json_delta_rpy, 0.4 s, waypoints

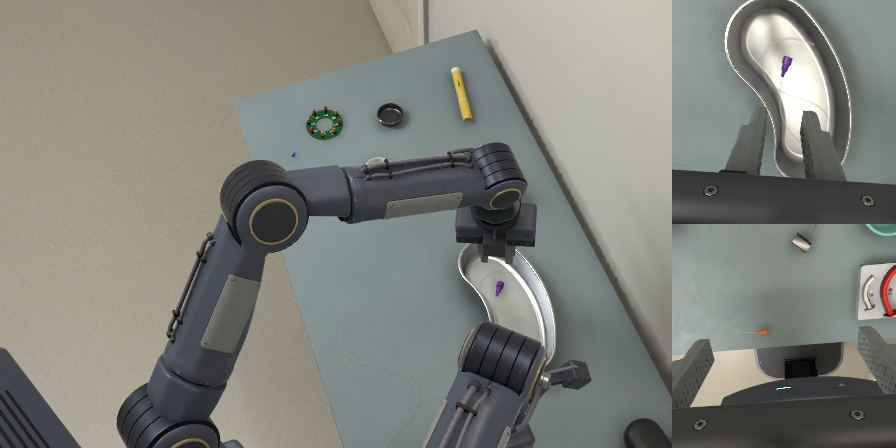R 444 37 305, 0 0 -100, 0 -100 0, 110. L 586 347 149, 7 2 -100, 90 -44 6, 25. Camera 253 -300 1419, 8 52 -85, 95 -29 -9

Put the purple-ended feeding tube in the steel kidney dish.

{"done": true}
